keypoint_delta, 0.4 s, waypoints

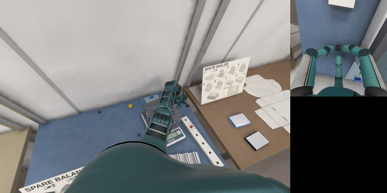R 231 745 457, 0 100 0, -100 0 -6, 28, tips 0 -22 153, 19 11 152, -19 11 152. Base. Camera 781, 0 81 59, 100 0 0

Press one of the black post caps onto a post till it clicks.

R503518501502500501493499500t500500500i500500500m499500500 B500500500
